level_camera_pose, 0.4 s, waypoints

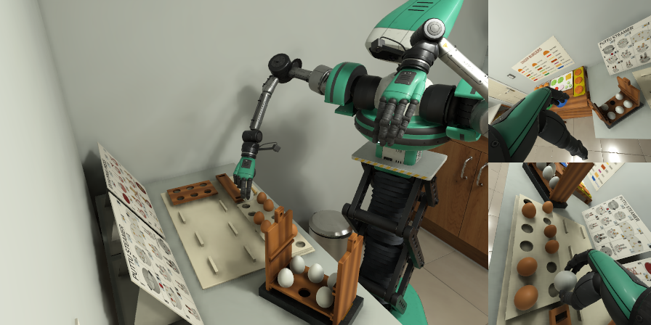R -19 739 1223, -9 100 2, -23 -1 -97, 35, tips 15 22 124, 24 72 125, 6 72 125, -10 41 57, -22 41 51. L 317 317 775, 0 100 0, 67 0 75, 96, tips 15 12 123, 21 -106 124, 4 -106 125, -13 -107 122, -28 -104 102. Base. Camera 829, -2 44 90, 100 4 0
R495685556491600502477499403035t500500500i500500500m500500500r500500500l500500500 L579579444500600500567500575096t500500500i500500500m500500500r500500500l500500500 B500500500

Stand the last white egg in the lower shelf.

R507677537492600502477500403021t501516497i499491498m500493498r500502499l501499501 L579579444500600500566500575096
